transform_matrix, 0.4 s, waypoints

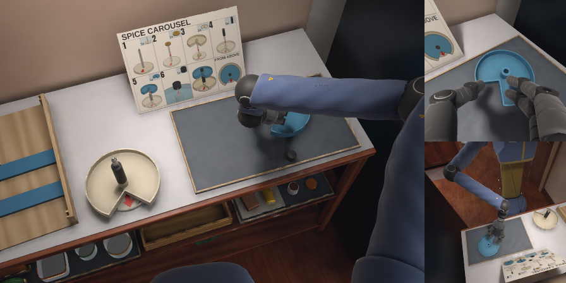R 891 -316 105, 53 -38 -76, -53 -85 6, 42, tips 0 -33 177, 15 32 178, -15 32 178. Base. Camera 74 -7 1339, 50 -7 -86, -15 -99 0
matrix: 0.666 -0.525 0.530 0.891 -0.369 -0.849 -0.377 -0.316 0.648 0.055 -0.759 0.105; gripper: 0.042; thumb: 0.000 -0.033 0.177; index: 0.015 0.032 0.178; middle: -0.015 0.032 0.178
base: 0.000 0.000 0.000

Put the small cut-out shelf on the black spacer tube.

matrix: 0.643 -0.581 0.499 0.924 -0.416 -0.812 -0.409 -0.384 0.643 0.056 -0.764 0.083; middle: -0.015 0.031 0.178
